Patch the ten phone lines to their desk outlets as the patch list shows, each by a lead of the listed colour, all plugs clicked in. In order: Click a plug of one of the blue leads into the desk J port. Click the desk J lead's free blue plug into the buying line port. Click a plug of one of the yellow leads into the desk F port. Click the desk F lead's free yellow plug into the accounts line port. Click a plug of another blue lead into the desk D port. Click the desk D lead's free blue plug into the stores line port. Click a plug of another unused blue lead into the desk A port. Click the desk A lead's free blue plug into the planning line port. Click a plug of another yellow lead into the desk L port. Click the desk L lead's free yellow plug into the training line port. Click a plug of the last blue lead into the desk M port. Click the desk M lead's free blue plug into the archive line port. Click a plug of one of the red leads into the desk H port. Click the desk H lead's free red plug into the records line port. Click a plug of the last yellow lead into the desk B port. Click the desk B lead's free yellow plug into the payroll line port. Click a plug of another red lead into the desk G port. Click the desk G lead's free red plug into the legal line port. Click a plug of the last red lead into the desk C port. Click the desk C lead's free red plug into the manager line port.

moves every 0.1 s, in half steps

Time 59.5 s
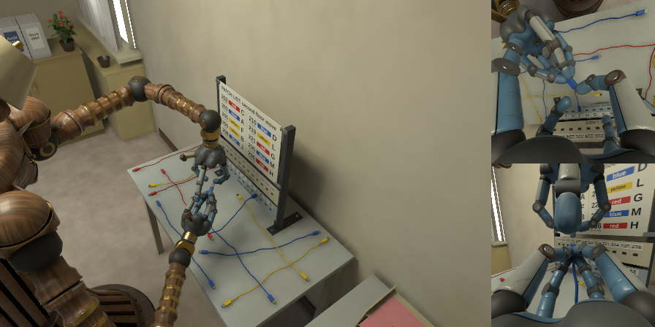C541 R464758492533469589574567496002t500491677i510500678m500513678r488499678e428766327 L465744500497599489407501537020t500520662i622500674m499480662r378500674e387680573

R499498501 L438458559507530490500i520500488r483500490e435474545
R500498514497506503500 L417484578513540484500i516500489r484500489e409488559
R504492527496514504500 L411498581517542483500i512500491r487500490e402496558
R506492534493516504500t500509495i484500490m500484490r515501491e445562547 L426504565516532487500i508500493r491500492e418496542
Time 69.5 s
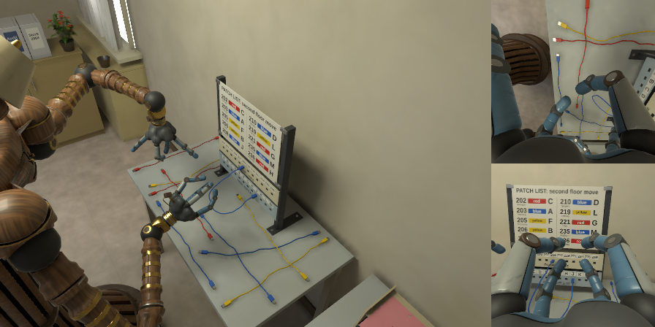C541 R465742487572463559566562458050t500465678i535500679m500535679r465500679e425776342 L412749542500600500516500599020t500520663i646500658m500480662r354500658e325679599

R530482374518490476500e523422378 L558522388500528500500e624510483
R528478373514490480500e516412383 L558522383500530500500e629512473
R527478371511490486500e507406385 L557520384499530499500e630516463
R527476371507490493500e497398387 L555520385499530499500e627518455
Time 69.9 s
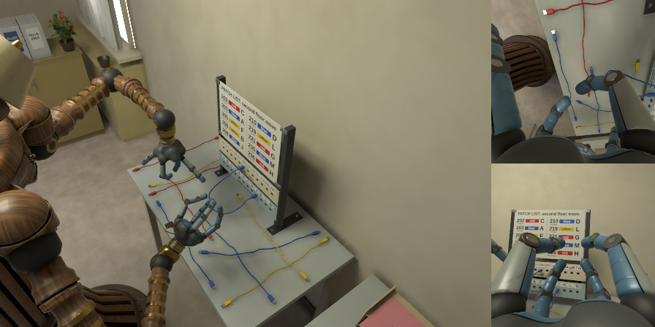C541 R470738459561447559577556470050t500465678i535500679m500535679r465500679e427757315 L425754516499600500538500592020t500520663i646500658m500480662r354500658e354681592

R525474373503490500500e486388387 L555522385499530499500e626518445
R524474374499490504500e476378391 L557522384500530497500e622518438
R525476376496490507500e467370400 L555522385500530497500e616518429
R523476384496492510500e463372412 L555522388499530499500e607518424
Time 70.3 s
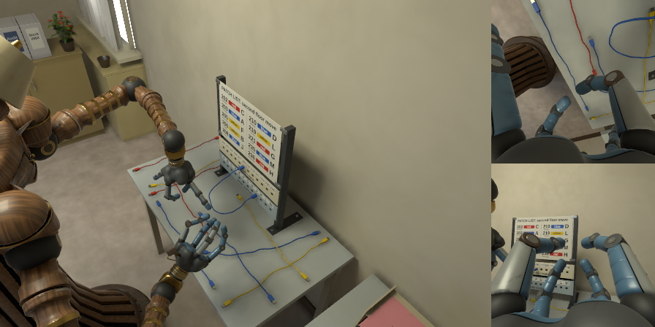C541 R475734435558449564578558476050t500465678i535500679m500535679r465500679e421730290 L435759494499600501556500583020t500520663i646500658m500480662r354500658e381684578

R517478404494494511500e463388435 L555522391499528499500e602518421
R514482429496496510500e473408456 L550520400499526499500e585518421
R508486455497496506500e483438475 L542516418499522496500e566516431
R501492476497498503500e489466486 L533512439499516496500e547512448
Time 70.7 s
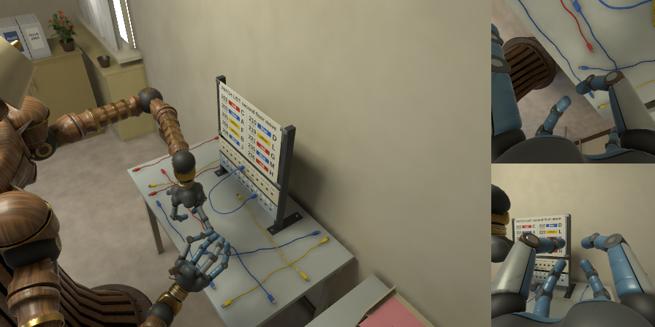C541 R479730414558457569574564477050t500465678i535500679m500535679r465500679e414708279 L448764468499600501574500568020t500520663i646500658m500480662r354500658e400687560

R497494492499500501500 L520508460499512499500
R497496500 L510502479
R499498501
hold
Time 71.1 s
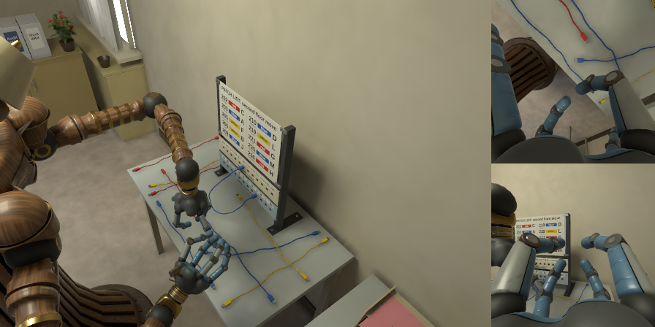C541 R479730413559458569573564477050t500465678i535500679m500535679r465500679e413707278 L451765462499600501577500563020t500520663i646500658m500480662r354500658e405689554

hold
hold
hold
hold
R496498504 L497500503
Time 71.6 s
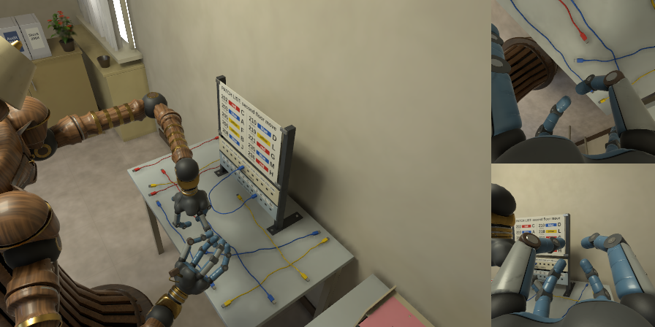C541 R479730413559458569573564477050t500465678i535500679m500535679r465500679e413707278 L451765462500600501577500564020t500520663i646500658m500480662r354500658e405689554

R496498507 L497500506
hold
hold
hold
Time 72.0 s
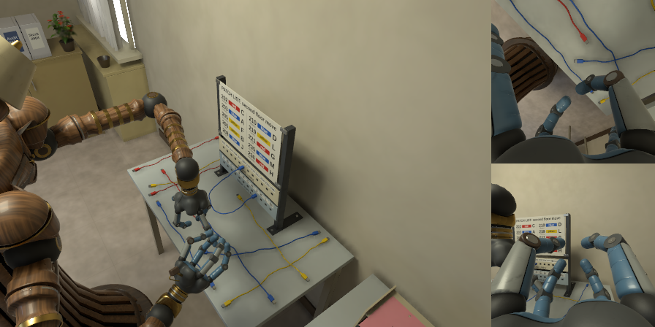C541 R479730414559458569573564477050t500465678i535500679m500535679r465500679e413707278 L451766462500600500577500564020t500520663i646500658m500480662r354500658e404689555

B502498500
B507492501
B515483501
L503502500500502500500 B524473501
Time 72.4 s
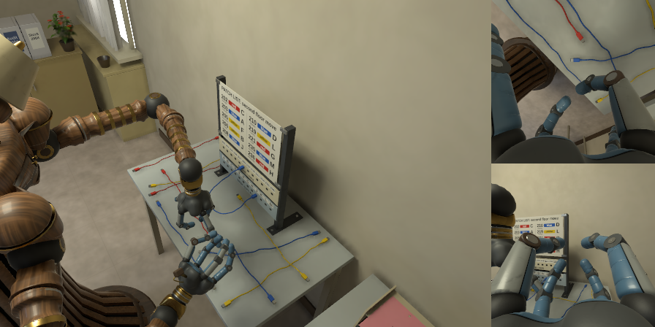C541 R484729412559458569573564477050t500465678i535500679m500535679r465500679e418707277 L457765460500600500577500564020t500520663i646500658m500480662r354500658e409689553

B532465502
B537459503
B540456502
B542454502
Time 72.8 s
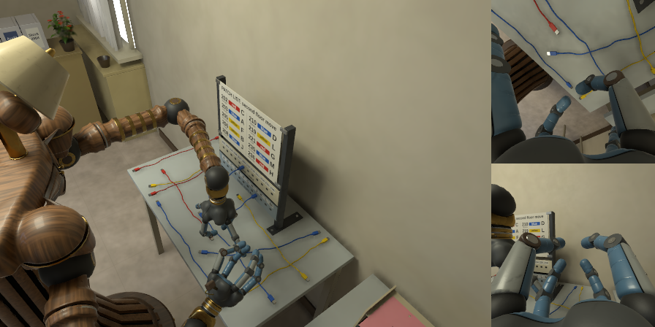C541 R509730402558458570573564478050t500465678i535500679m500535679r465500679e440707268 L480766451500600500577500564020t500520663i646500658m500480662r354500658e429689544

B541455503
B538458503
B534462502
B528469502
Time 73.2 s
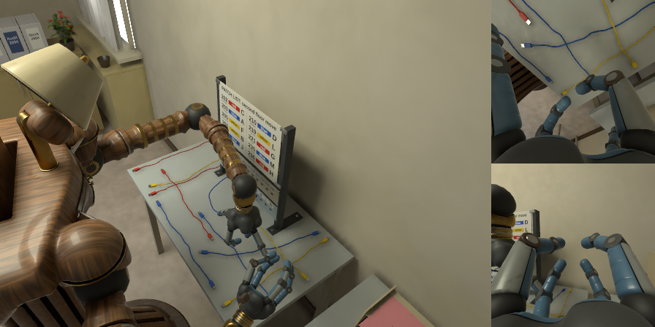C541 R531730394558458570573564478050t500465678i535500679m500535679r465500679e465707258 L502766442500600501577500564020t500520663i646500658m500480662r354500658e451689535

B521477501
L493496501 B513486500
hold
hold
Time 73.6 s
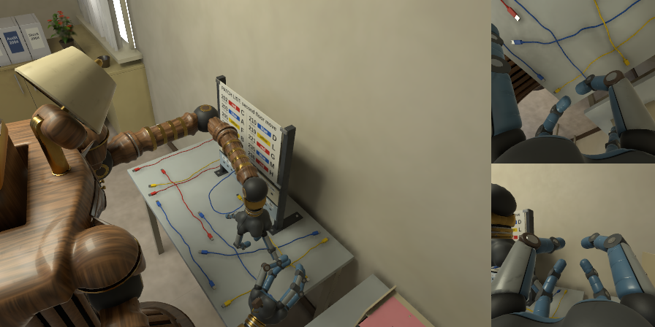C541 R537730391557458570574564478050t500465678i535500679m500535679r465500679e473707255 L509766439499600501577500564020t500520663i646500658m500480662r354500658e459689532

L507502499 B500500500
L528510492
L557524480
L578534473
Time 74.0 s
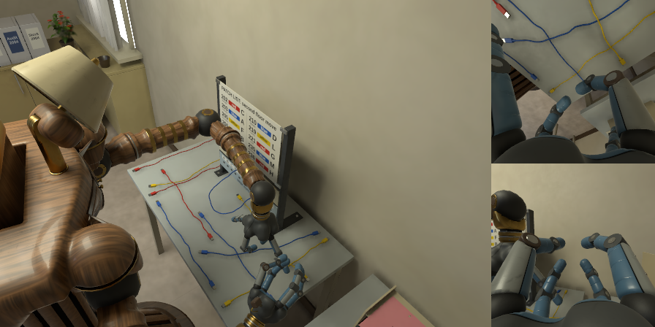C541 R537730391558458570573564478050t500465678i535500679m500535679r465500679e473707255 L517769437499600500577501564020t500520663i646500658m500480662r354500658e463691527

L593538469499502499500e544524434
L603542467e547524422
L609546470e545526415
L610550477e540528415
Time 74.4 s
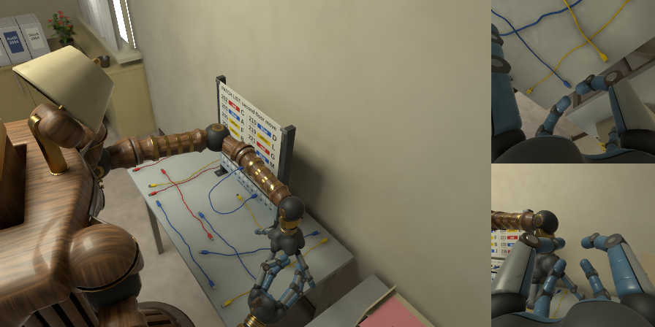C541 R537730391558458570573564478050t500465678i535500679m500535679r465500679e474707255 L537778430498600500577502563020t500520663i646500658m500480662r354500658e472696510

L606560499500500494500
L598570521
L582572537
L565572542e510538451
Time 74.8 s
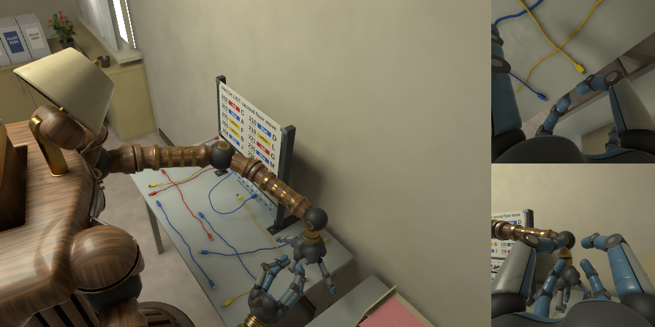C541 R537730392558458570573564478050t500465678i535500679m500535679r465500679e473708255 L561795433498600500577502563020t500520663i646500658m500480662r354500658e477706495

L545570534e507534456
L527566521
L510552510
L501534504
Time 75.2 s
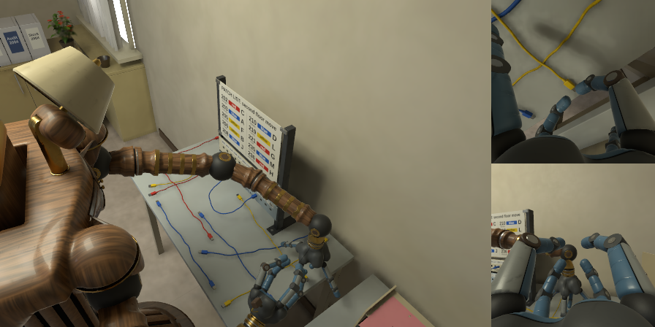C541 R537730391558458570573564478050t500465678i535500679m500535679r465500679e473707255 L566808437499600500577501563020t500520663i646500658m500480662r354500658e478713487

L500516503
hold
hold
hold
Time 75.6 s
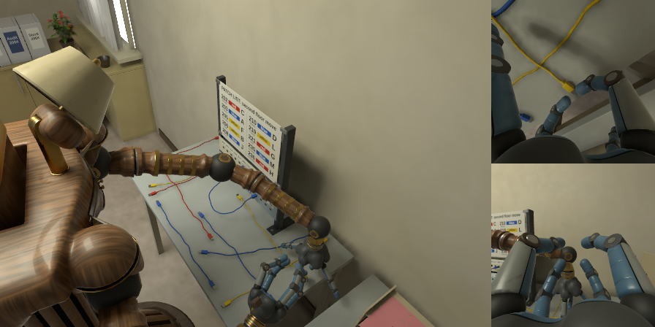C541 R537730392558458570574564478050t500465678i535500679m500535679r465500679e474707255 L567810437500600500577500563020t500520663i646500658m500480662r354500658e478714487

L492510497
L487522493500498500500
L489528492500496500500
L490526493
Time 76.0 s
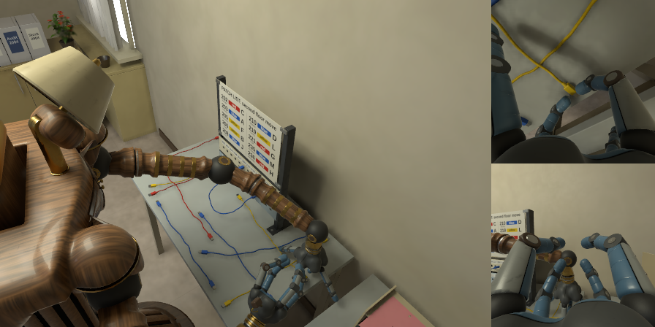C541 R537730391558458570574564478050t500465678i535500679m500535679r465500679e474707255 L565815436500600500576500565020t500520663i646500658m500480662r354500658e477717486

L492524494
L494520497
L497514500
L497510503501498499500t500497500m500502501
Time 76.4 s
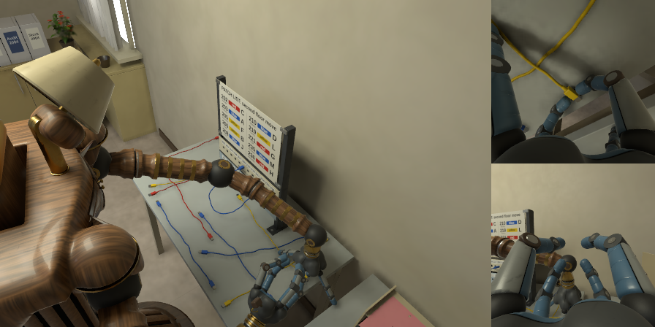C541 R537730391558458570574564478050t500465678i535500679m500535679r465500679e474707255 L565820435500600500576500565020t500520663i646500658m500480663r354500658e477720485

L496506501t500495500m500504501e504498487
L496504501500500500500t500495500m500505500
Lt500496501m500504501
Lt500498499m500503498
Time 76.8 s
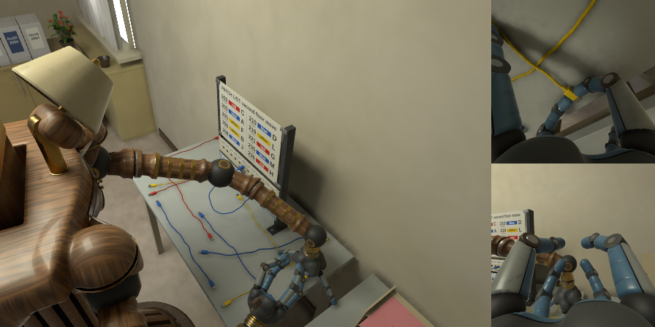C541 R537730391558458570574564478050t500465678i535500679m500535679r465500679e474707255 L565819435500600500576500565011t500515663i646500658m500484663r354500658e477719484

Lt500494496i497500503m500509494r504500503
Lt500491493i492500506m500515490r508500506
Li492500507m500515490r508500506
Lt500491494i492500506r508500506
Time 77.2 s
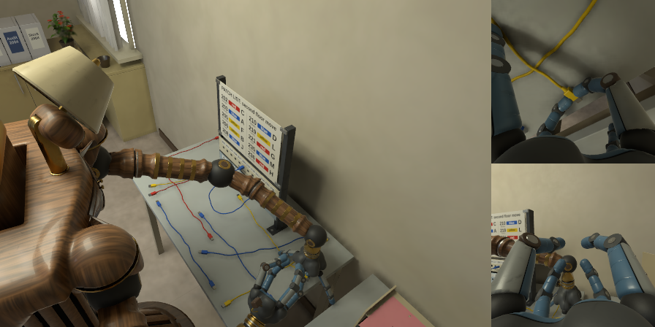C541 R537730392558458570574564478050t500465678i535500679m500535679r465500679e474707255 L565820435500600501576500565009t500514662i643500660m499485662r362500664e477719484

L497502500i492500506r508500506
L497500500i492500506r508500505
L497492500i492500506r508500505
L494480500r508500505
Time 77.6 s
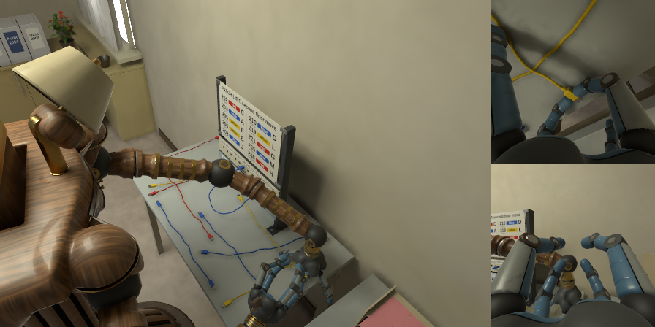C541 R537730392558458570574564478050t500465678i535500679m500535679r465500679e474707255 L565819435500600501576500565009t500514662i638500664m499485662r371500670e477718484

L492462500i492500506r508500505
L486448500i492500505r509500505
L476426496i492500505r509500504
L466406494i492500505r506500503e497452542
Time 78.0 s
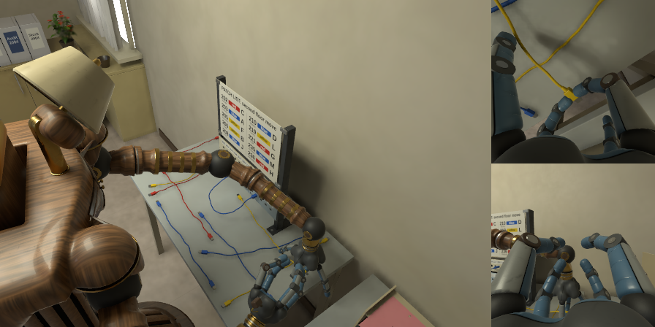C541 R537730392557458570574564478050t500465678i535500679m500535679r465500679e474707255 L561806434501600500576499565009t500514662i628500671m499485662r382500676e477713491

L452400492499494501500i492500505r504500502e494446548
L436402490499486501500i491500505e490450552
L418410486499478501500e486458554
L402416482500474503500e480460554
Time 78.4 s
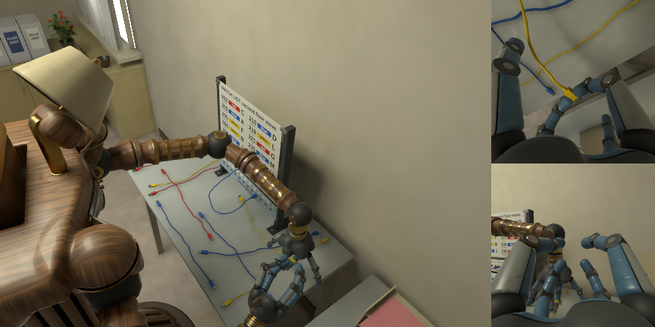C541 R537730391557458570574564478050t500465678i535500679m500535679r465500679e474707255 L546785432502600500567499574009t500514662i619500676m499485662r384500677e474701506

L395420480499470504500i497500501e482462547
L395424480499470504500e482464541
L402434482499472504500i497500501e486472528
L417444484500476503500e490478518
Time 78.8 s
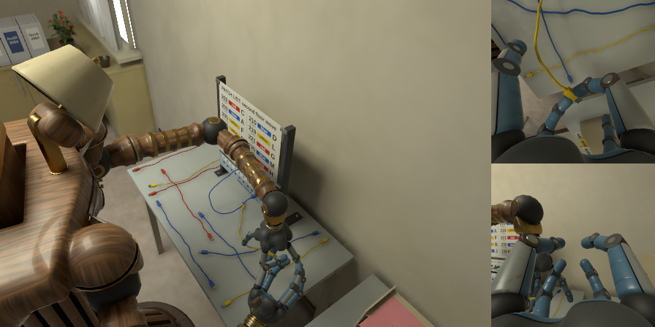C541 R537730391557458570574564478050t500465678i535500679m500535679r465500679e474707255 L526771428502600500551499586009t500514662i616500677m499485662r384500677e469693517

L439460490500482503500e494480511
L462476493500490506500
L483486497499496504500
hold
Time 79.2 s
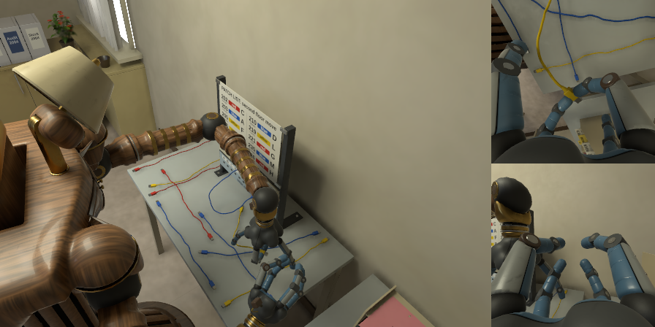C541 R537730391558458570574564478050t500465678i535500679m500535679r465500679e474707255 L518765427501600500543500590009t500514662i615500677m499485662r384500677e468690519

hold
hold
L496498499501500501500
B499500500
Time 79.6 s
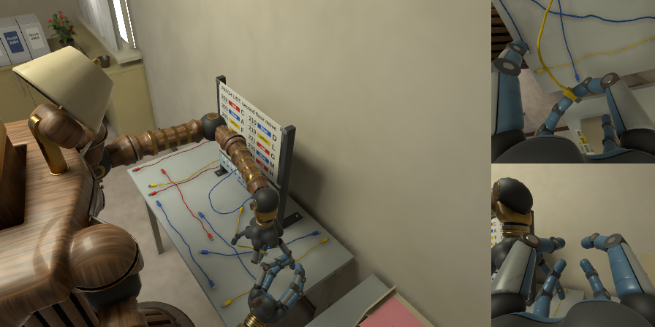C541 R537730392558458570574564478050t500465678i535500679m500535679r465500679e474707255 L517765427500600500543500590009t500514662i615500677m499485662r384500677e468690519

B492503500
B479509500
B466514500
B456518500
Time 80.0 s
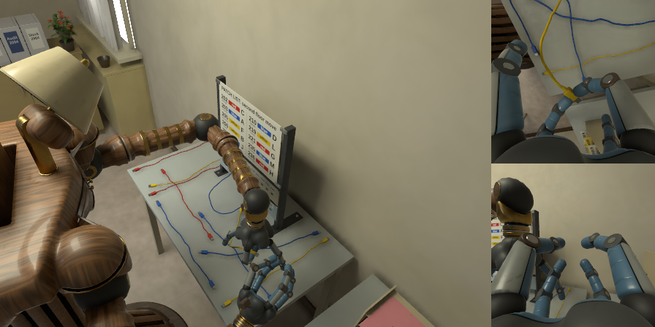C541 R529731391557458570573564478050t500465678i535500679m500535679r465500679e464707254 L509766426499600500543500590009t500514662i615500677m499485662r384500677e459690518

B449521500
B446523500
L501502501 B447522500
B452520500
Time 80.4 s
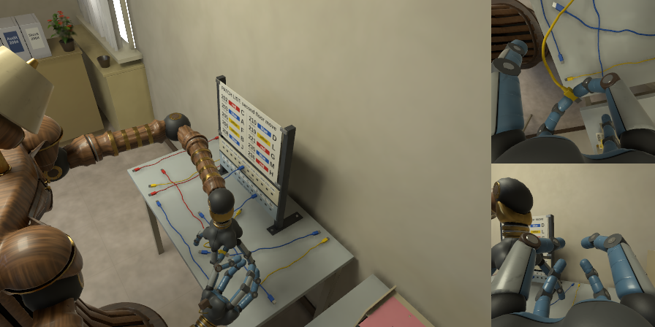C541 R499730390557458570574564478050t500465678i535500679m500535679r465500679e439707253 L480765425500600500543500590009t500514662i615500677m499485662r384500677e434690517

B461516500
B472512500
B485506500
hold
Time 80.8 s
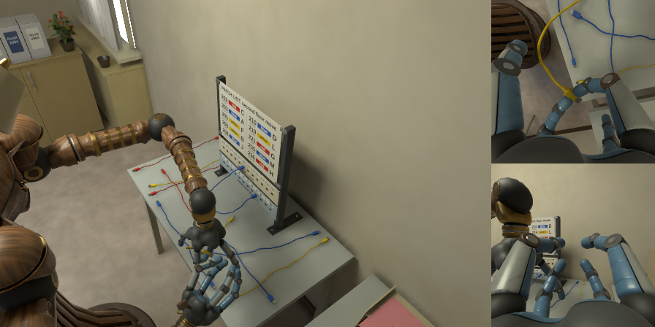C541 R488730390558458570574564478050t500465678i535500679m500535679r465500679e426708253 L469765425500600500543499590009t500514662i615500677m499485662r384500677e420690516

hold
hold
hold
hold
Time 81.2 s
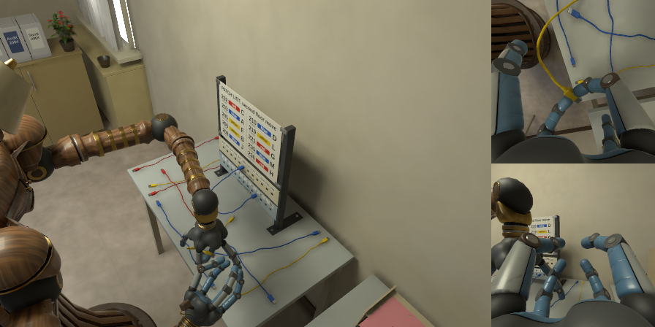C541 R489730390558458570573564478050t500465678i535500679m500535679r465500679e426707253 L470765425500600500543500590009t500514662i615500677m499485662r384500677e420690517

hold
hold
hold
hold
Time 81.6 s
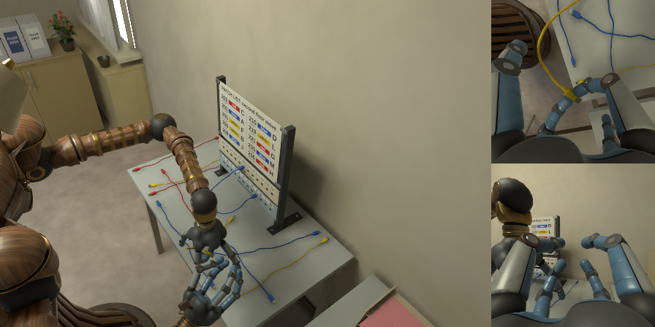C541 R489730389558458570573564478050t500465678i535500679m500535679r465500679e426707253 L470765425500600500543500590009t500514662i615500677m499485662r384500677e420690517

hold
L497498503
L500496511497492503500
L503494525493484510500
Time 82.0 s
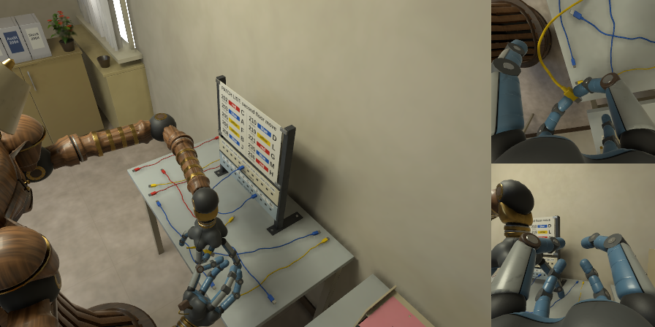C541 R489730389557458570574564478050t500465678i535500679m500535679r465500679e426707253 L470765426498600499539502592009t500514662i615500677m499485662r384500677e420690517

L507490547490470516500
L513488566487454521500
L518486583492442525500e476510533
R496498504 L520484593497438525500e477496531
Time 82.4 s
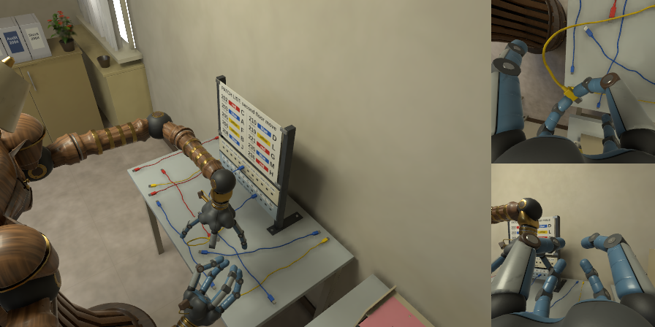C541 R489730390557458570574564478050t500465678i535500679m500535679r465500679e426707253 L474762442484598489502512599009t500514662i615500677m499485662r384500677e414693525

R492504511500498500500 L520482593506436520500e480488525
R487512524499496501500 L517484593514436514500e483484523
R479522549497494500500 L517480593523436503500e484462521
R469536574496492501500 L514484593533436493500e480454523
